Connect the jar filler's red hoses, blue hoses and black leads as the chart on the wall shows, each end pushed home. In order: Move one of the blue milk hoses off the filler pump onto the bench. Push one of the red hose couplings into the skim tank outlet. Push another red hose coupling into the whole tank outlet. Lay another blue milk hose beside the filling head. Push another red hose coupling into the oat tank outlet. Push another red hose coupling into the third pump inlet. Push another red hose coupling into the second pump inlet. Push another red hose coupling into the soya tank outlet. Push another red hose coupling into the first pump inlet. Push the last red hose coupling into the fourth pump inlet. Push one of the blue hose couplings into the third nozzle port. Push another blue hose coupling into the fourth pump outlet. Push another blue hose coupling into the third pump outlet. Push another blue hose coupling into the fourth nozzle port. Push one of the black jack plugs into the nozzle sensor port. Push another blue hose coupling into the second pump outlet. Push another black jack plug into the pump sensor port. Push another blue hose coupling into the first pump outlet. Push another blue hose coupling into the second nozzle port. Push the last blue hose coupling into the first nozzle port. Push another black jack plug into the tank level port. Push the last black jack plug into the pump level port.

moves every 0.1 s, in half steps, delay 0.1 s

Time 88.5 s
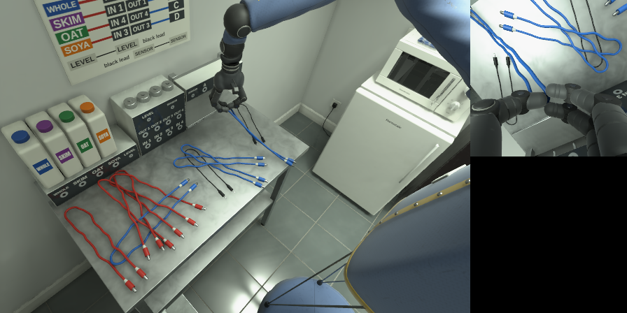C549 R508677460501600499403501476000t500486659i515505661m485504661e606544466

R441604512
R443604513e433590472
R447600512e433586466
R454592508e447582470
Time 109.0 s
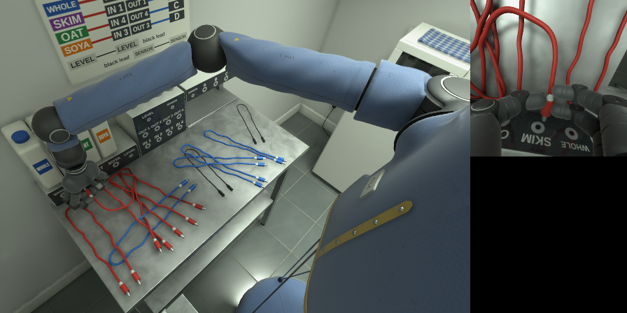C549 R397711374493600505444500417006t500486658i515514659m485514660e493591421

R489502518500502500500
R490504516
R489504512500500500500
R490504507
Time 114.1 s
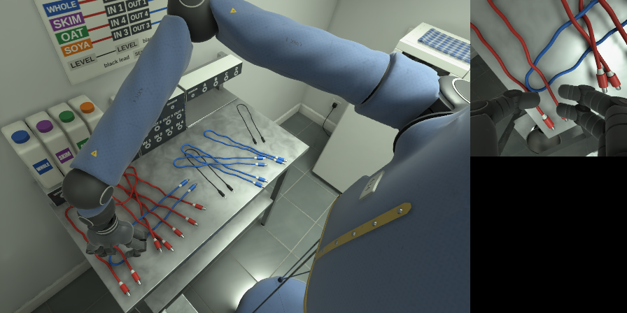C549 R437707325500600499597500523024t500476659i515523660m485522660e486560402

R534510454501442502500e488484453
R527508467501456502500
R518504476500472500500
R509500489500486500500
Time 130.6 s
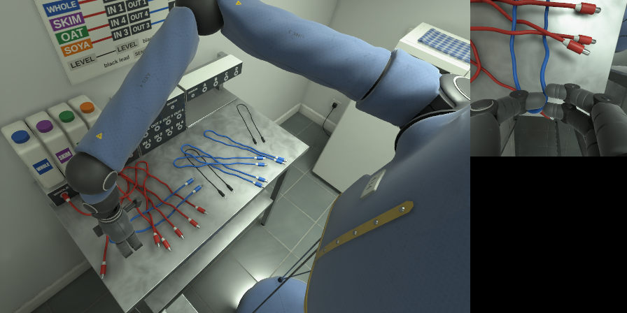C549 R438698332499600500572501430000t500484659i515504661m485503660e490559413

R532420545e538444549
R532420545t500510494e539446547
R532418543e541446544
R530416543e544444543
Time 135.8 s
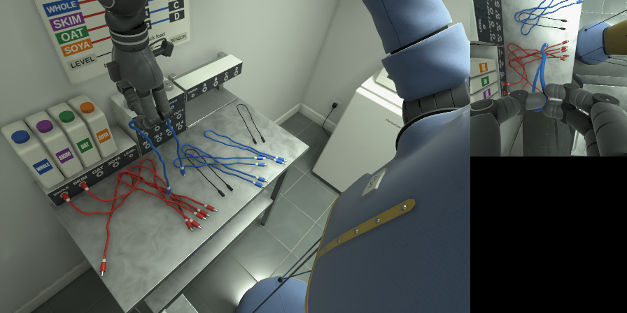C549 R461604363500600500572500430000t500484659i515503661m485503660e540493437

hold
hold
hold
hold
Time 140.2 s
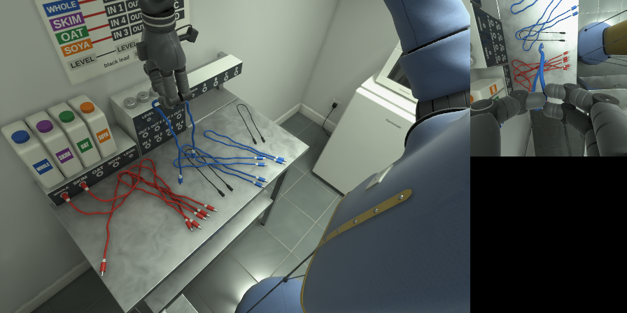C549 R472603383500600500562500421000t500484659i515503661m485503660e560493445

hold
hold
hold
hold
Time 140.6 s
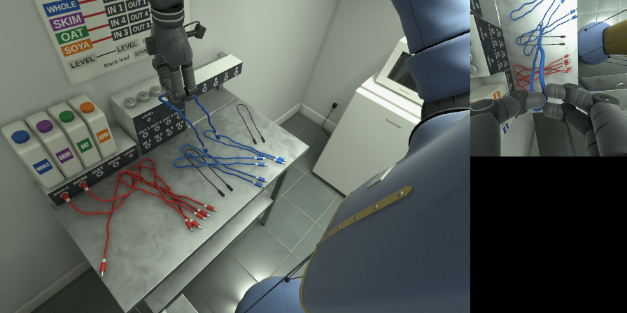C549 R473604386500600500559500420000t500484659i515503661m485503660e563493445

R504496499
hold
hold
hold
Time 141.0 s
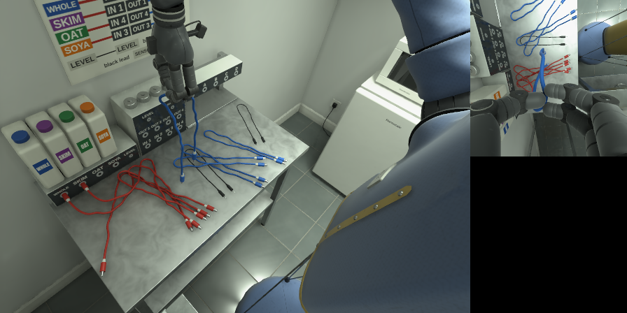C549 R474603386500600500559500420000t500484659i515503661m485503660e563493446

hold
hold
hold
hold
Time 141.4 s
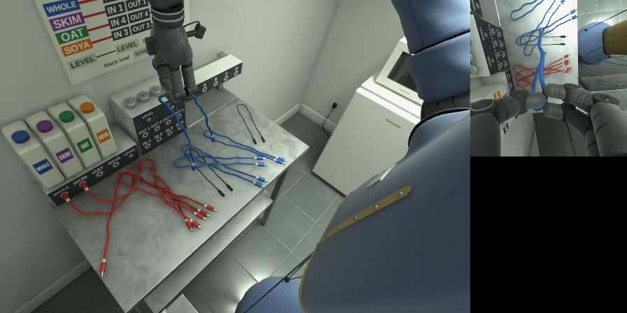C549 R473604386500600500559500420000t500484659i515503661m485503660e563493446

R501498496
hold
hold
hold
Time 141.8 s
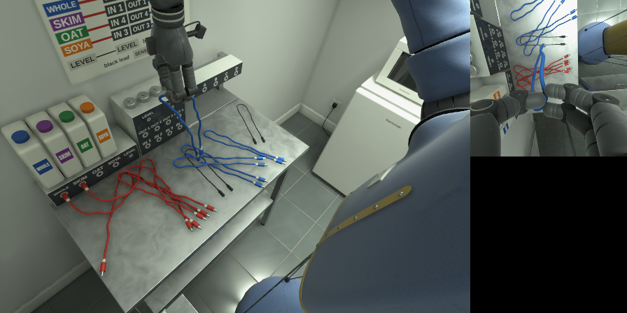C549 R473604386500600500559500420000t500484659i515503661m485503660e563493446

hold
hold
hold
hold
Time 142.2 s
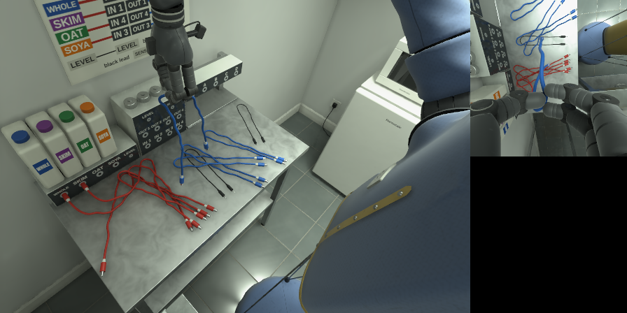C549 R473604386500600500559500420000t500484659i515503661m485503660e563493446

hold
hold
hold
hold
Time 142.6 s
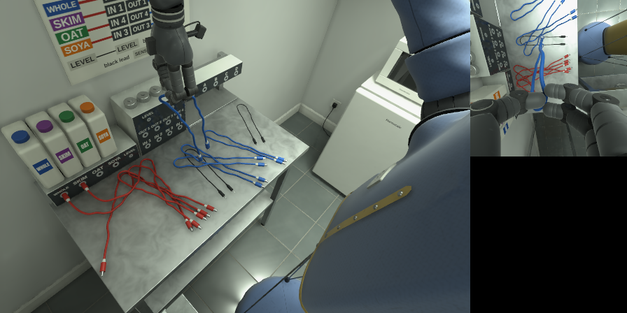C549 R473604386500600500559500420000t500484659i515503661m485503660e563493446

hold
hold
hold
hold
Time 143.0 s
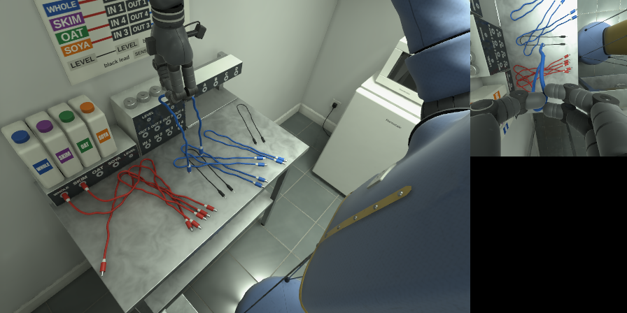C549 R473604386500600500559500420000t500484659i515503661m485503660e563493446

hold
hold
hold
hold
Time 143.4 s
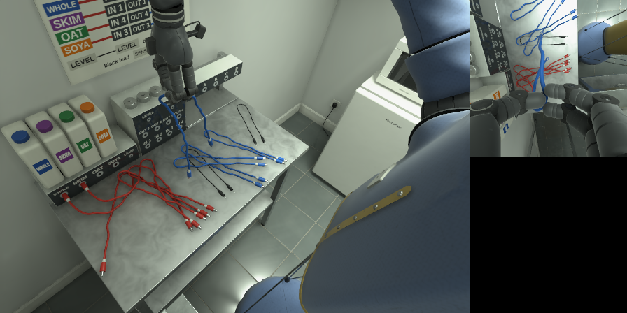C549 R473604386500600500559500420000t500484659i515503661m485503660e563493446

hold
hold
hold
hold
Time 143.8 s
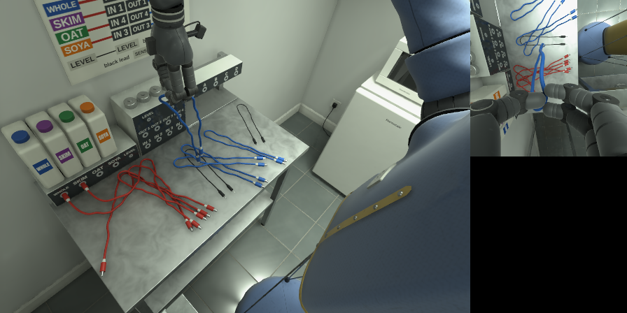C549 R473604386500600500559500420000t500484659i515503661m485503660e563493446

hold
hold
hold
hold
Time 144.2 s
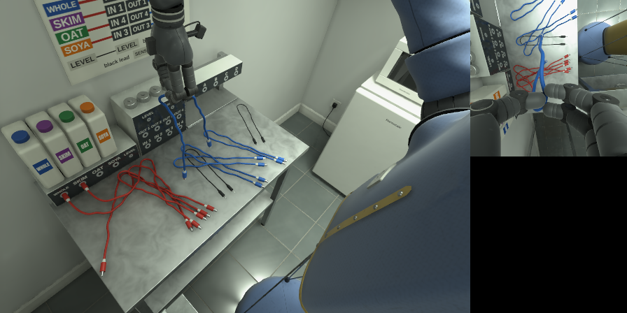C549 R473604386500600500559500420000t500484659i515503661m485503660e563493446

hold
hold
R503498497e504496499
R506498500500502500500e511488495
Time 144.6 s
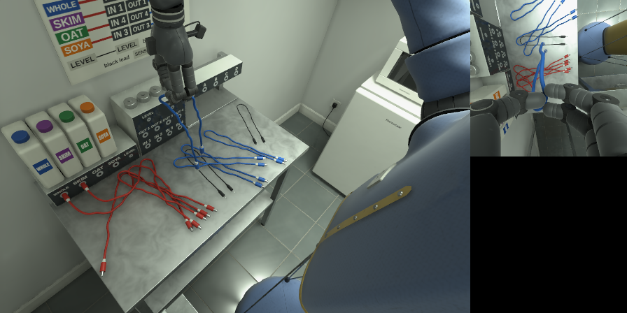C549 R473604386500600500559500420000t500484659i515503661m485503660e563493446

R512496505500506500500e518484497
R520494511500510500500e524486503
R531496520500514500500e532496517
R539498526500518500500e538506528
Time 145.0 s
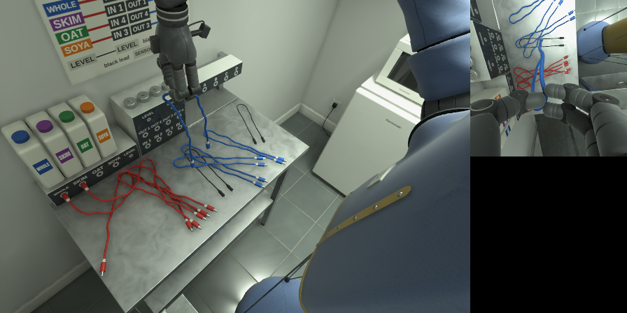C549 R476604388500600500556500417000t500484659i515503661m485503660e567490445

R548498535500524500500e546510536
R558498541500528500500e558512541
R569498550502534499500e571514547
R580498557502538499500e582518550
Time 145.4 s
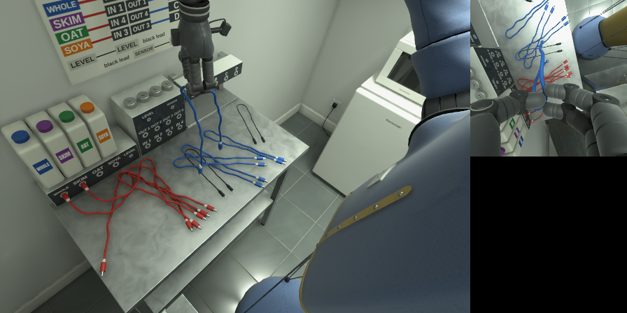C549 R486604396499600499541500409000t500484659i515503661m485503660e579491453

R591498564499542498500e597522552
R597500571499546498500e607526551
R600498574501548498500e613530549
R600498574501550498500e616534544
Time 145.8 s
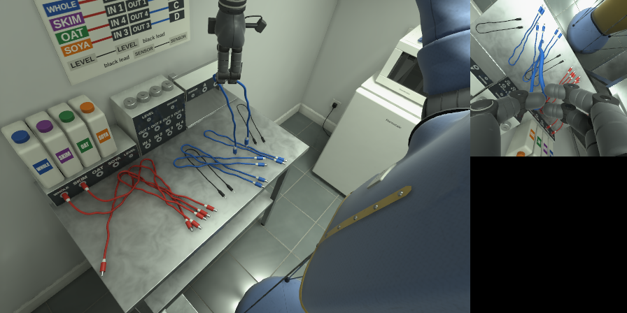C549 R506604411499600500509500400000t500484659i515503661m485503660e601495464

R603498577501552498500e623538540
R605498577501550498500e627544535
R605498577501550498500e625548527
R603500577501552498500e624554523
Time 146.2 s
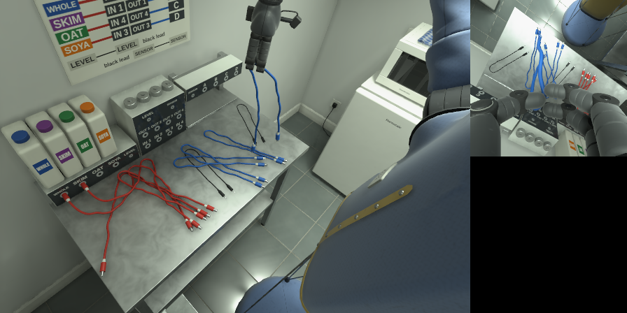C549 R529604428499600500472499404000t500484659i515503661m485503660e629504473

R593506578501548498500e613550514
R581514574501542498500e598534500
R566526572501540496500e584526495
R550534568503534497500e562528498
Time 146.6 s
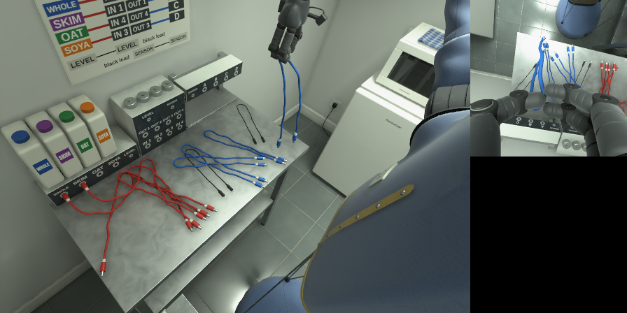C549 R550607446499600499439498421000t500484659i515503661m485503660e655514475

R534546569503528497500e544536506
R518556568501524498500e527546515
R503568566501520498500e508546519
R489578562504514499500e491538519
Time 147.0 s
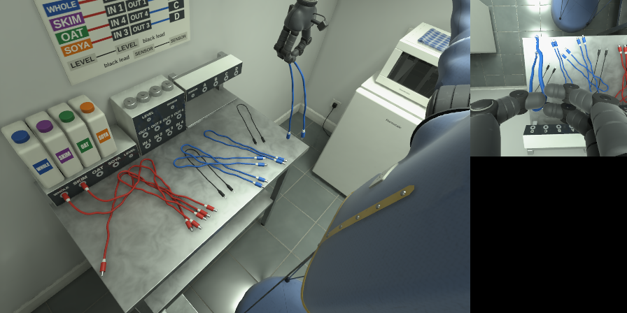C549 R558617462500600499423499437000t500484659i515503661m485503660e665522476

R471588557504508499500e476534524
R460598554502504499500e455528524
R452604554e445530525
R449606553e440532524
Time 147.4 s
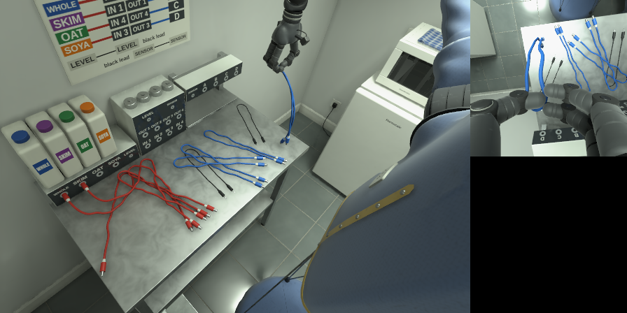C549 R553637475501600499418500443000t500484659i515503661m485503660e658528481

R451606551503500503500e440534522
R452606548e440538522
R454608547e436542522
R453608546e431544519
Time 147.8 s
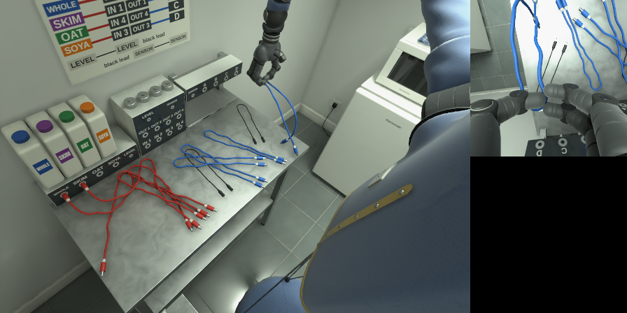C549 R543662487501600499418500443000t500484659i515502660m485503660e643534486

R453610546e428550518
R456606542t500511494e434554516
R462604539e435556513
R466600533e436558511
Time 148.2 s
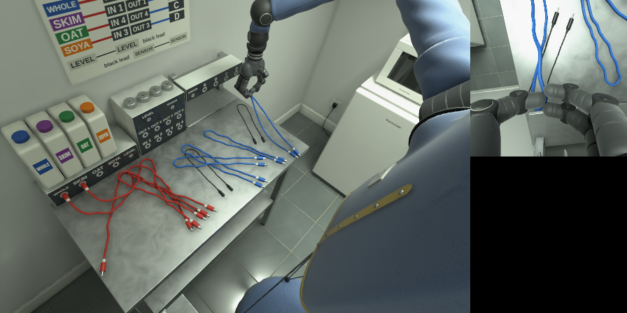C549 R533686497501600499418501443000t500484659i515502660m485502660e626544490

R470586526e450556509
R473574523e461562508
R479564519e478572509
R482556516e490578509
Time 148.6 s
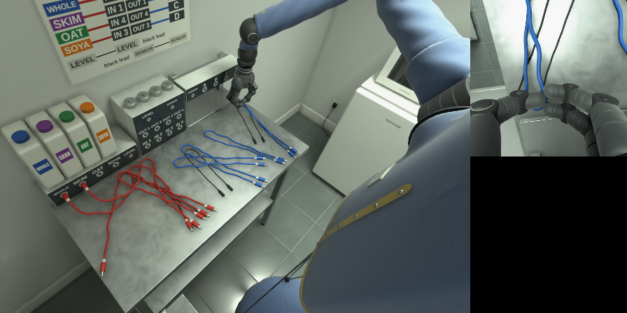C549 R527707504501600499418500443000t500484659i515502660m485503660e615555491

R485546513e496574507
R490536507e502564506
R494524502e503548503
R498512501e502534501
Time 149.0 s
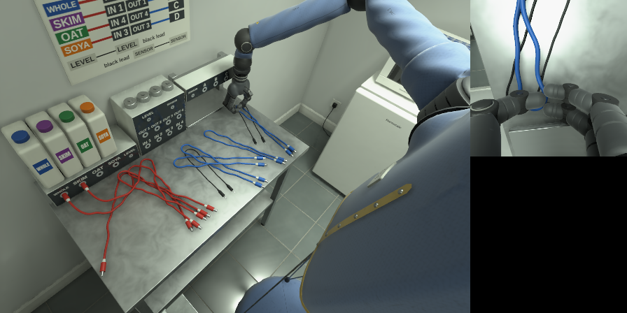C549 R524718507501600500418500443000t500484660i515502660m485503660e613570493

R499504498
hold
hold
hold
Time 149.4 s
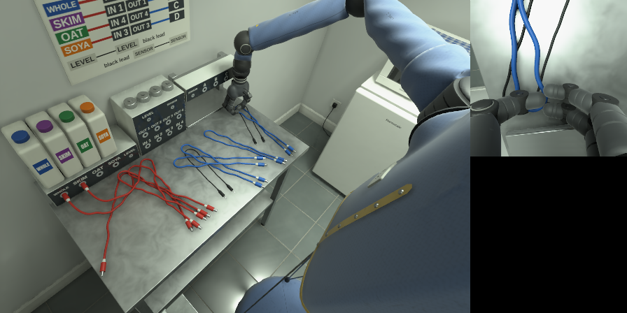C549 R524720507500600500418500443000t500484660i515502660m485503660e614573493

hold
hold
hold
Rt500509494i500496496m500495496
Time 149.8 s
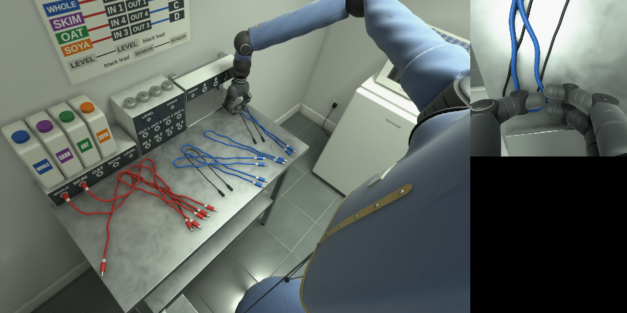C549 R524720507500600500418500443000t500484660i515502660m485503660e614573493

Rt500502497i500505499m500505499
Rt500495499i500516500m500515500
Rt500492500i500516501m500516500
Rt500491501i500517501m500516501
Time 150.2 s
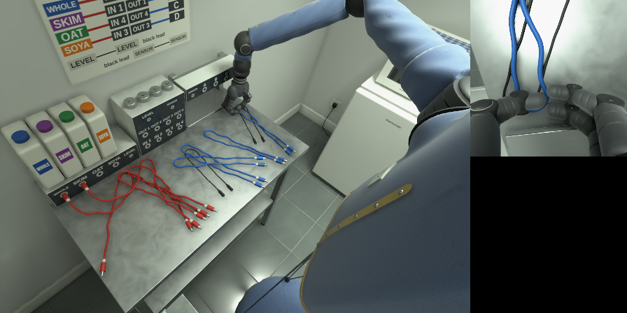C549 R524720508500600500418500443005t500483658i515510659m485511659e614574493

Ri500509501m500509501
Rt500498500
Rm500501500
hold
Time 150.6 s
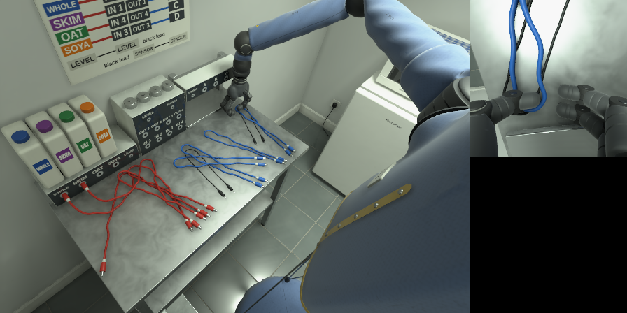C549 R524720507500600500418500443024t500476659i515522660m485522660e614573493

hold
hold
hold
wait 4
R506486498
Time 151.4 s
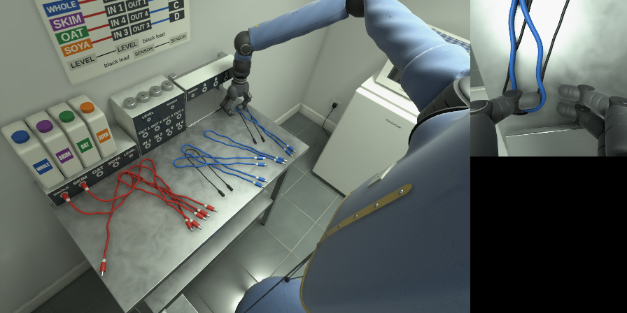C549 R524720507500600500418500443024t500476659i515522660m485522660e614573493

R516464497
R520444483500494500500e536490502
R516434462500480500500e536492502
R502438432500458500500e521486500
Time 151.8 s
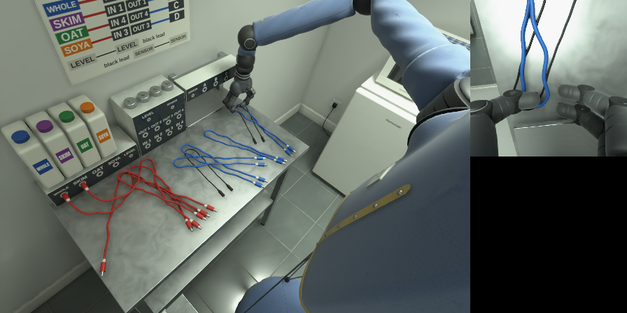C549 R527712505500600500420500439024t500476659i515522660m485522660e620571493

R488456405500436500500
R482476386501422498500
R477474382501416498500
R479476377499412498500e450474494
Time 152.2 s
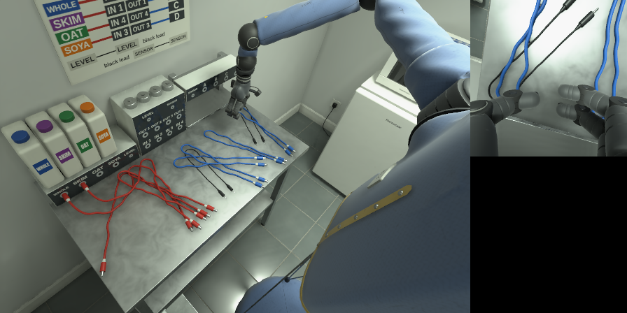C549 R524703484499600501460501408024t500476659i515522660m485522660e621567493

R481476381499414498500e450472494
R480474379500412500500e445476492
R482478378499414498500e438480489
R479482383499416498500e431482487
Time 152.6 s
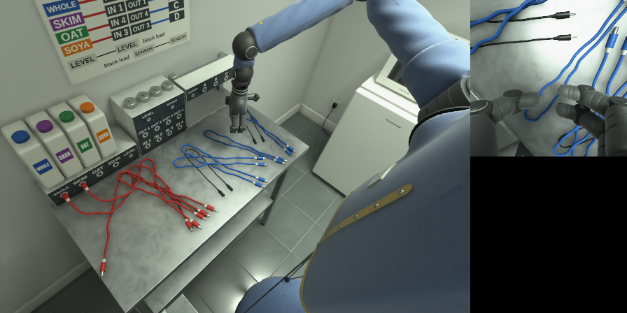C549 R519698458500600501526501403024t500476659i515522660m485522660e610561492

R478486386498414499500e428484484
R476492386498414501500e423486480
R475498389500414500500
R475504390500414500500
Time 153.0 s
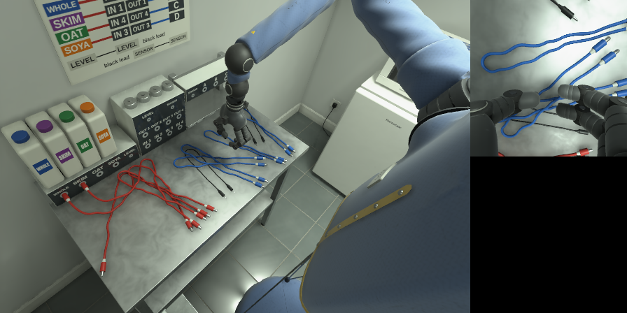C549 R514696433500600501580501440024t500476659i515522660m485522660e593556488

R475510397500416500500e414502472
R474516401500414500500e407502463
R472520400499414498500e407508461
R472522402498416501500e409514454
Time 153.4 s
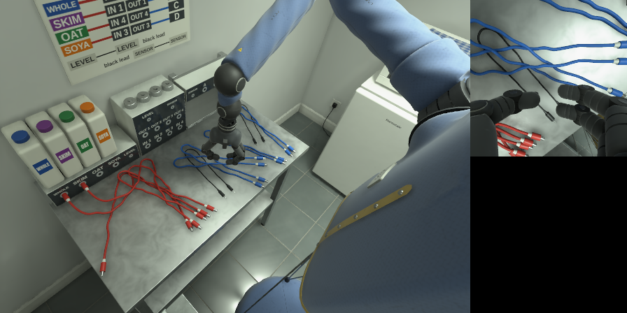C549 R508700411500600501600500502024t500476659i515522660m485522660e570555480

R472524402498414501500e410512452
R473524404500416500500e412514449
R473522404500416500500e411514441
R476520413500424500500e422512444
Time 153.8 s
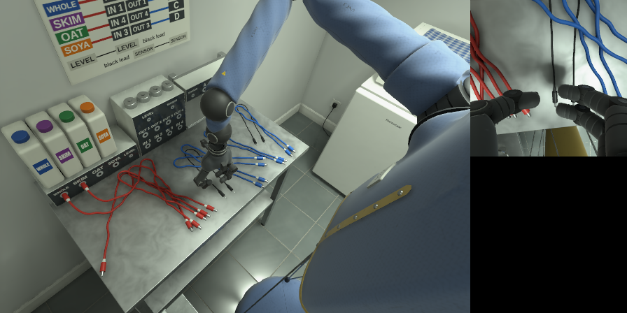C549 R501705390501600500578499563024t500476659i515522660m485522660e548557468

R479518425498436501500e440512453
R485512444499452502500
R491506463501468502500
R496502478500482500500
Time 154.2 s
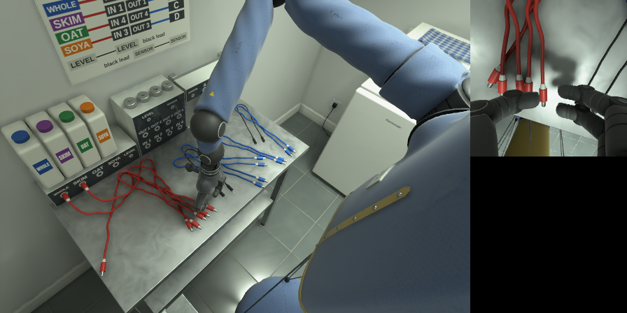C549 R497709375500600500543500590024t500476659i515522660m485522660e533559456

hold
hold
hold
R502514499487494498500
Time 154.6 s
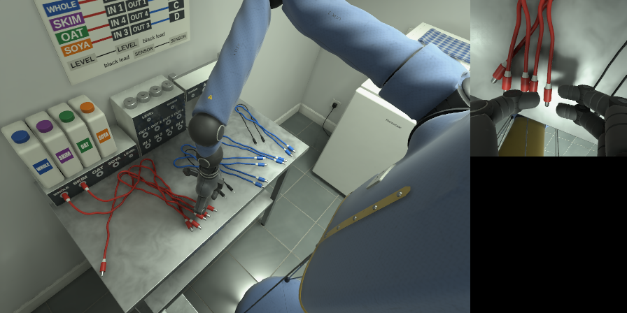C549 R497710374501600500538500593024t500476659i515522660m485522660e531559454

R502532501476490497500
R503542503480494498500
R503540503494498500500
R504524507502492499500
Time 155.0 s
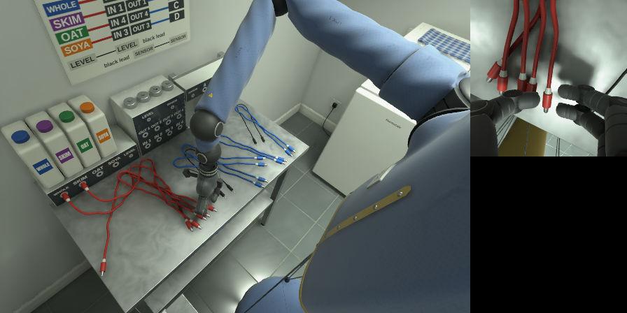C549 R497717374503599488534510594024t500476659i515522660m485522660e537567461

R507506517506486498500
R509500524512486498500e494502494
R509500524516484497500e489514491
R506506521511486497500e492516494
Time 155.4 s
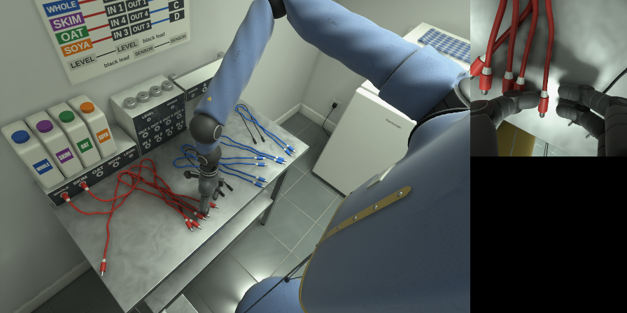C549 R499719379505600494524504597023t500476658i515522660m485522660e536568461

R505514517506490498500e501516502
R505512509
hold
R501500498502500499500
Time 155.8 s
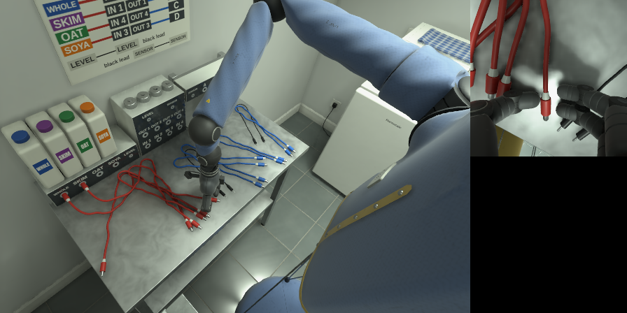C549 R500721382506600498518501598023t500476658i515521659m485522660e536571461

hold
Ri500502502
hold
Ri500503502
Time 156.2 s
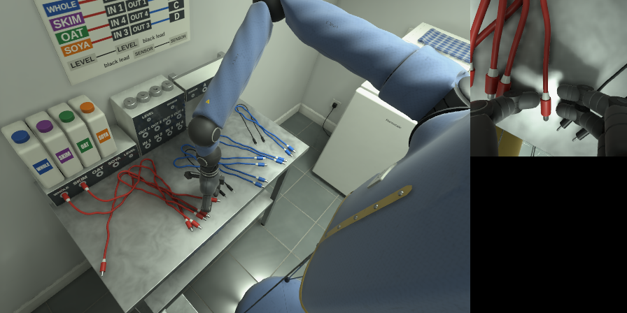C549 R500721382506600499518500598023t500476658i515521659m485522660e536570460

hold
R501500496500494500500
R500500492500484500500i500504502
R498500492500480500500t500502500i500501501m500499500
